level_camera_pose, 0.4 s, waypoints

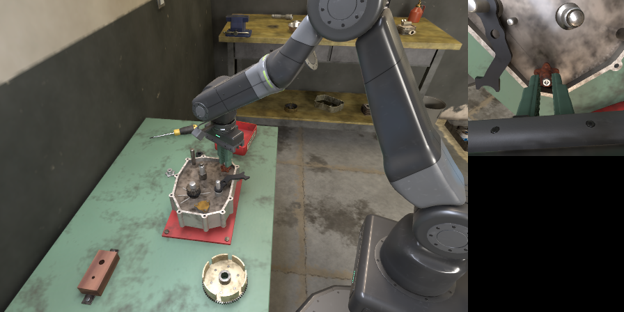R -34 556 650, 1 100 0, -75 1 66, 14. Camera 676, -1 64 77, 100 1 0
R491639412501600500425501566014

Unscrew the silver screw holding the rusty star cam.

R492640413500600500502500600014
